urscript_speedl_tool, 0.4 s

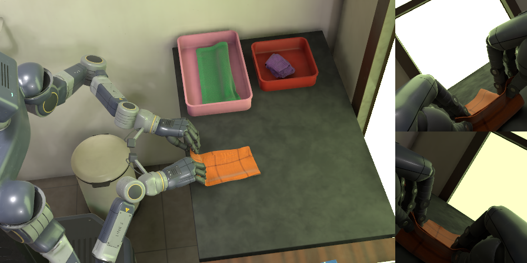R -66 1372 941, 51 79 35, 75 -60 27, 0, tips 14 43 125, 21 53 126, 5 51 126, -13 47 122, -28 49 109. L -78 1372 1025, 57 79 -22, -79 60 10, 0, tips 16 -40 125, 22 -52 126, 8 -49 127, -13 -47 122, -28 -49 109. Base. Camera 1429, -4 78 62, 100 5 0

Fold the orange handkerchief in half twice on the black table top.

speedl(in_tool([-0.017, 0.103, 0.018, 0.67, 0.14, 0.18]), a=5) # right
rq_move(255) # right
set_thumb([0.000, 0.000, 0.000]) # right
set_index([0.000, 0.000, 0.000]) # right
set_middle([0.000, 0.000, 0.000]) # right
set_ring([0.000, 0.000, 0.000]) # right
set_little([0.000, 0.000, 0.000]) # right
speedl(in_tool([-0.031, -0.096, 0.009, -0.65, 0.14, -0.21]), a=5) # left
rq_move(255) # left
set_thumb([0.000, 0.000, 0.000]) # left
set_index([0.000, 0.000, 0.000]) # left
set_middle([0.000, 0.000, 0.000]) # left
set_ring([0.000, 0.000, 0.000]) # left
set_little([0.000, 0.000, 0.000]) # left
set_base([0.000, 0.000, 0.000])
